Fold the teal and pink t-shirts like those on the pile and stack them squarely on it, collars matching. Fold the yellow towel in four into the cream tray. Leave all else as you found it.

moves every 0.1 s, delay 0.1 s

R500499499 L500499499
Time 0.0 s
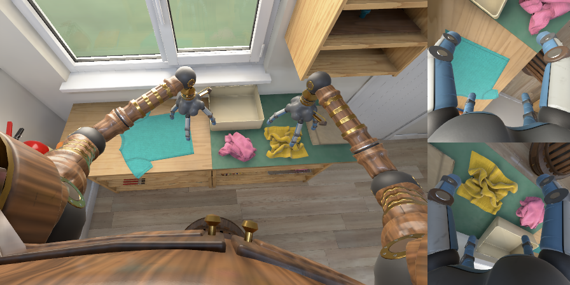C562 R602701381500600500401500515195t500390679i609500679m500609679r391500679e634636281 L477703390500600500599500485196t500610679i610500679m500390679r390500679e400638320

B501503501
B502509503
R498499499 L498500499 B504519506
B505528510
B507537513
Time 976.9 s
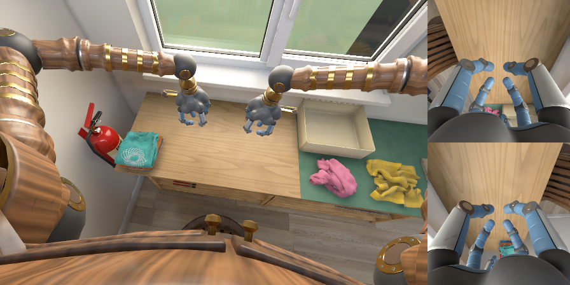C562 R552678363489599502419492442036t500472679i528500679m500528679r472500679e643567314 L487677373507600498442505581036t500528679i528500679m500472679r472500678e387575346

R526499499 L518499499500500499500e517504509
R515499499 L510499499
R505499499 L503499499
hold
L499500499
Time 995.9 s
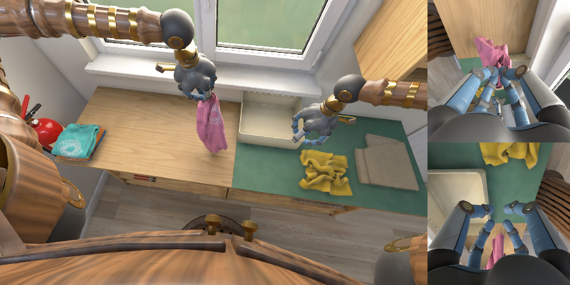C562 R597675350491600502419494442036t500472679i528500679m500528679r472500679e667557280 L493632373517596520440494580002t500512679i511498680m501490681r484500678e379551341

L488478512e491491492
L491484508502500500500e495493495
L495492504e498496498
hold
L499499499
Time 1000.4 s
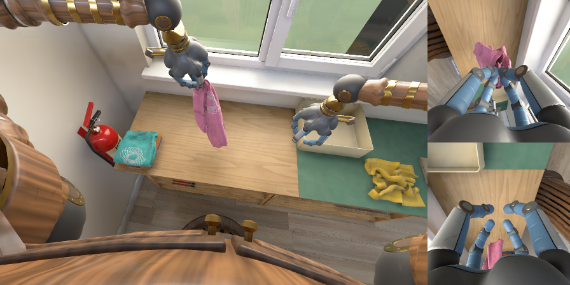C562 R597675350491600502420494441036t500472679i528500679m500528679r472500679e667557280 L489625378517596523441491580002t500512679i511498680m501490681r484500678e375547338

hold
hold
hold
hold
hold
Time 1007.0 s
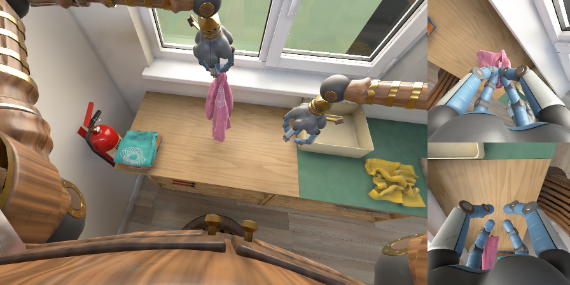C562 R589678353491600502419494442036t500472679i528500679m500528679r472500679e664561287 L508628396511597524514475596002t500511678i511499680m501490681r484501678e399544352

R493501502 L509503510502512504500
R493501502 L509502509502512504500
R493501502 L509502509502512504500
R493501502 L508503509502511504500e516500506
R493501501 L507503508502510503500
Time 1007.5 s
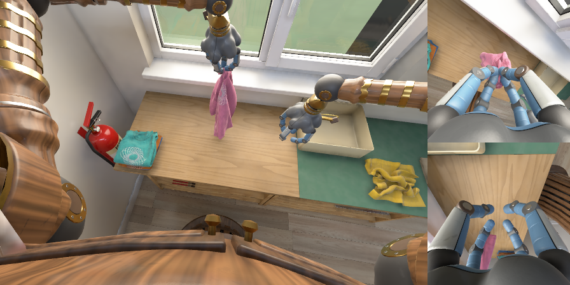C562 R586679355491600502419494442036t500472679i528500679m500528679r472500679e662563290 L513630402509597524537474589002t500511678i511499680m501490681r485501678e407545356

R495501501e495501508 L505501506502508502500
R496500501 L503501504501506502500
hold
hold
hold
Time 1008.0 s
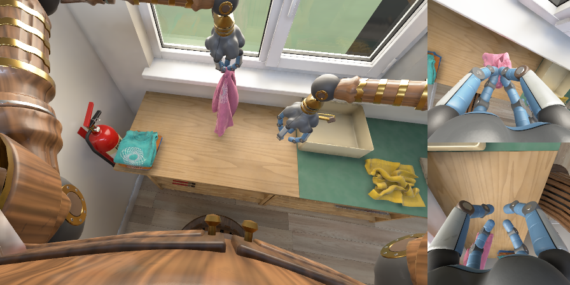C562 R584680355491600502419494442036t500472679i528500679m500528679r472500679e661563292 L516631405507597525548475584002t500511678i511499680m501490681r485501678e412544357

hold
hold
L499499499
hold
hold
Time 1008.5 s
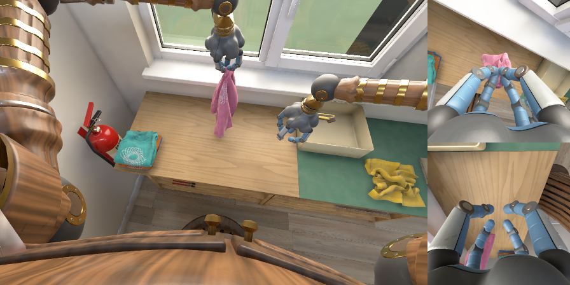C562 R584680356491600502419494442036t500472679i528500679m500528679r472500679e661563292 L516631405508597525548474584002t500511678i511499680m501490681r485501678e412544357

hold
hold
hold
hold
hold
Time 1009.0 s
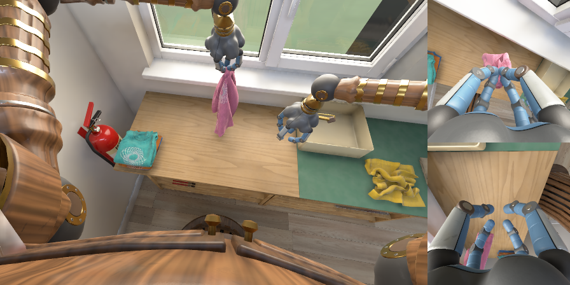C562 R584680356491600502419494442036t500472679i528500679m500528679r472500679e661563292 L516631405508597525548474584002t500511678i511499680m501490681r485501678e412544357

hold
hold
hold
hold
hold
hold
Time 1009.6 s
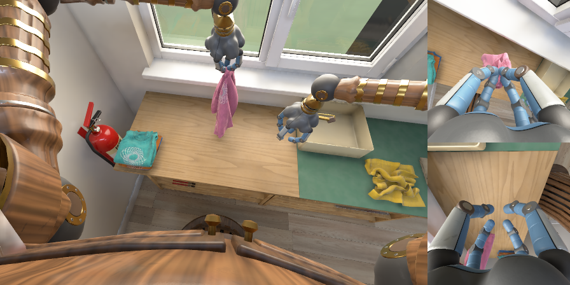C562 R584680356491600502419494442036t500472679i528500679m500528679r472500679e661563292 L516631405508597525548474584002t500511678i511499680m501490681r485501678e412544357

hold
hold
hold
L499500499
L499506498
L499514496
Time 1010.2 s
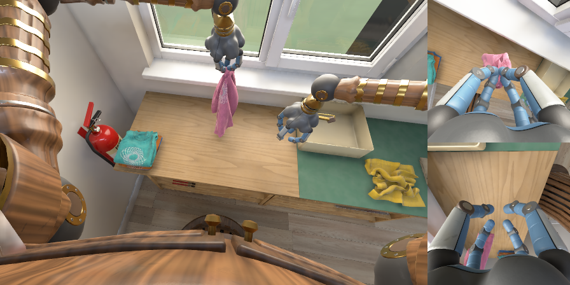C562 R584680356491600502419494442036t500472679i528500679m500528679r472500679e661563292 L516631405508597525548474584002t500511678i511499680m501490681r485501678e412545357

L499522494499501500500
L499526492e504515503
L498528488499500500500e504516503
L496530484498500500500e501518502
L495529479
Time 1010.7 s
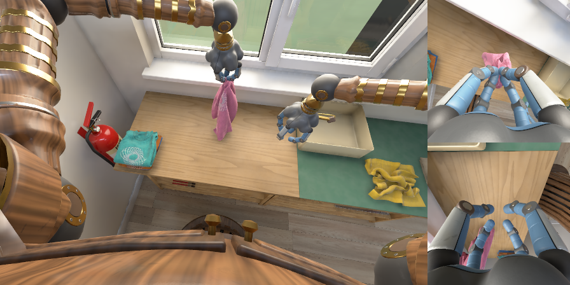C562 R584680356491600502419494442036t500472679i528500679m500528679r472500679e661563292 L516644401507597523548476584002t500511678i511499680m501490681r485501678e412551358

L494528476499500500500
L495526473498500500500
L495527472
L495527474498500501500e499516500
L495527474498500501500e503514501
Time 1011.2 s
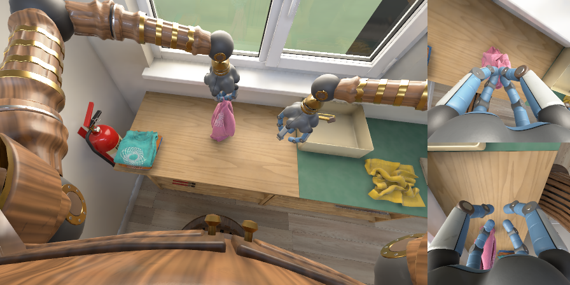C562 R584680356491600502419494442036t500472679i528500679m500528679r472500679e661563292 L514660389507598520548479585002t500511678i511499680m501490681r485501678e410561358

L495526474498500500500
L495525474497500500500
L495525474
L495526474498501501500
L494526473497500501500
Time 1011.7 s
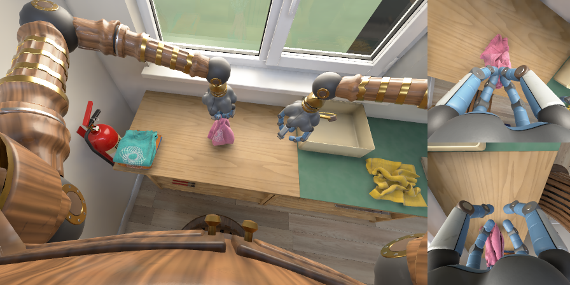C562 R584678356491600502419494442036t500472679i528500679m500528679r472500679e661562292 L511673375506598517548482586002t500511678i511499680m501490681r484501678e409568358

L495526473497500500500
L495526474498500500500
L495526474498500500500
L494525473497500500500e502518496
L494525473497500501500e503516497
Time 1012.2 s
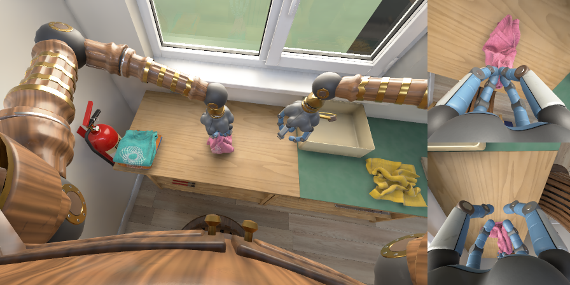C562 R584678356491600502419494442036t500472679i528500679m500528679r472500679e661562292 L509688360506599512548487587002t500511678i511499680m501490681r484501678e409579356

L495525473497501501500
L495526473497500500500
L495525474497500500500
L495526473497500500500
L495526474498500500500
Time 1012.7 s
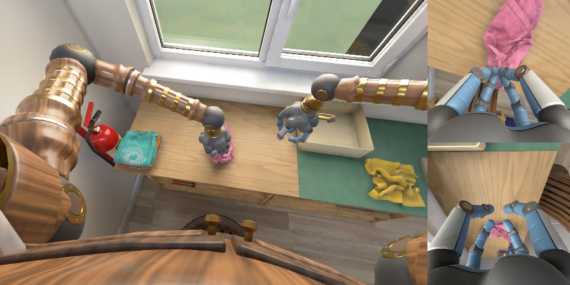C562 R584680356491600502419494442036t500472679i528500679m500528679r472500679e661563292 L506705346505600506549493587002t500511678i511499680m501490681r484501678e409591354

L494526475497500501500
L495524477497500501500
L496521480498500500500
L497517483498501500500
L497512488498501500500
